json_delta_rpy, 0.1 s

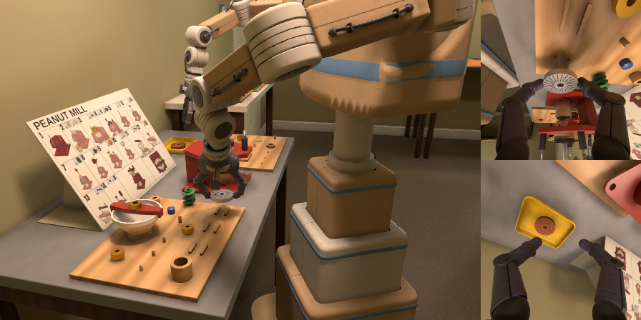R 420 -474 115, 23 1 -97, -6 100 -1, 61, tips 0 -39 146, 0 38 146. L 369 44 67, -8 -41 -91, 98 -21 0, 50, tips 0 33 145, 0 -34 146. Base. Camera 475 847 478, -18 -91 -37, -98 20 -2

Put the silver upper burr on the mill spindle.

{"right": {"position": {"x": -11.9, "y": 14.8, "z": 4.7}, "rotation": {"roll": 0.3, "pitch": -1.4, "yaw": 3.8}, "grip": 0.51}, "left": {"grip": 0.28}}
